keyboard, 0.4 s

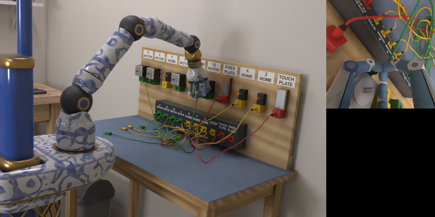R 192 360 1832, 25 95 21, -92 16 36, 0, tips 0 -2 133, 7 7 131, -5 9 134. Base. Camera 582, 2 23 97, 100 -7 0

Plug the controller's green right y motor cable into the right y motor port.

> r1 s5 k1 j1 z31 middle 1 0 1
